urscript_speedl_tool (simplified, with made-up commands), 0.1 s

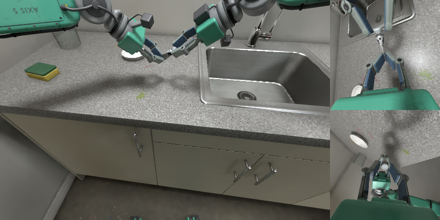R 35 203 436, -72 65 24, -10 25 -96, 26. L -17 242 452, 69 70 20, -5 31 -95, 2. Base. Camera 489, 0 74 68, 100 0 0

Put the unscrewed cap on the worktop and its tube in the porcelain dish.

right: speedl(in_tool([0.000, 0.000, 0.000, 0.00, 0.00, 0.00]), a=5)
right: rq_move(255)
left: speedl(in_tool([0.000, 0.000, 0.000, 0.00, 0.00, 0.00]), a=5)
left: rq_move(255)
set_base([0.000, 0.000, 0.00])
